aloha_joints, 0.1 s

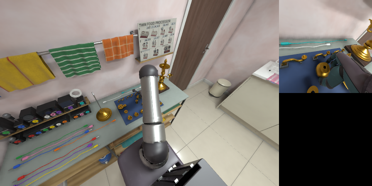R joints 27 60 -2 96 -15 -16 38, 589 -236 849, 20 21 -96, 72 -69 0, 30, tips 15 17 124, 15 80 125, 6 44 66, -9 40 58, -21 40 53. Torso joints 770. Base. Camera 11 111 1655, 58 -35 -74, -52 -86 0
[0.467, 1.040, -0.030, 1.675, -0.263, -0.286, 0.671, 0.31, 0.015, 0.017, 0.124, 0.015, 0.080, 0.125, 0.006, 0.044, 0.066, -0.009, 0.040, 0.058, -0.021, 0.040, 0.053, 0.770, 0.000, 0.000, 0.000]

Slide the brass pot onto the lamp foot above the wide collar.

[0.469, 1.019, -0.026, 1.685, -0.266, -0.275, 0.671, 0.16, 0.016, 0.038, 0.120, 0.017, 0.058, 0.121, 0.006, 0.044, 0.064, -0.009, 0.041, 0.057, -0.021, 0.040, 0.052, 0.770, 0.000, 0.000, 0.000]
